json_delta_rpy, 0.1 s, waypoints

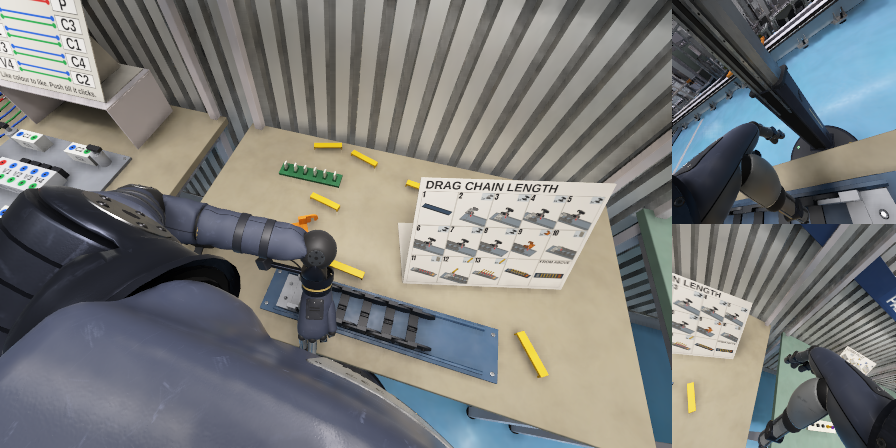R 441 -439 423, 0 0 -100, 100 0 0, 96, tips 15 -12 123, 21 106 124, 4 106 125, -13 107 122, -28 104 102. L 184 156 78, -2 2 -100, 85 52 0, 96, tips 15 12 123, 24 -105 124, 6 -106 125, -10 -40 66, -21 -39 60. Base. Camera 106 37 759, 43 28 -86, 55 -84 0

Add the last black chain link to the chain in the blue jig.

{"right": {"position": {"x": -0.5, "y": -1.4, "z": -0.2}, "thumb": {"thumb_x": 0.0, "thumb_y": 0.1, "thumb_z": 0.0}}, "left": {"position": {"x": -41.9, "y": 78.3, "z": 0.3}, "rotation": {"roll": -0.8, "pitch": -0.5, "yaw": 0.3}, "thumb": {"thumb_x": 0.1, "thumb_y": -0.5, "thumb_z": 0.9}, "index": {"index_x": 0.0, "index_y": -0.2, "index_z": 0.0}, "middle": {"middle_x": 0.0, "middle_y": 0.0, "middle_z": -0.1}, "ring": {"ring_x": -0.1, "ring_y": 0.3, "ring_z": 0.3}, "little": {"little_x": 0.6, "little_y": 0.3, "little_z": -0.5}}}
